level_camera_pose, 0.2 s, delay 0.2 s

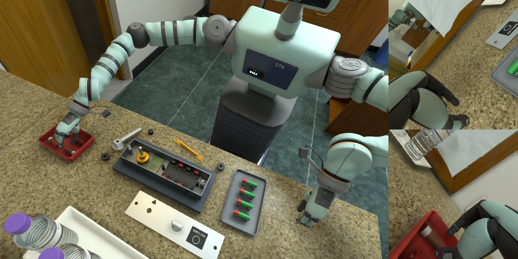R -384 610 385, -27 92 -29, -39 -38 -84, 14, tips 14 19 104, 13 53 106, 5 38 53. L 322 541 155, 0 100 0, 42 0 91, 9, tips 13 -24 105, 13 -55 105, 5 -37 63. Base. Camera 646, 6 79 61, 100 -8 0
R404653346473592471461462416014t500500500i500500500m500500500 L580635289500600500542500591009t500500500i500500500m500500500 B500500500

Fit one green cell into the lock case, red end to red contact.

R418642356479596480452472417011t499503500i500502500m500499506 L557643293500600499540501592010t500501500
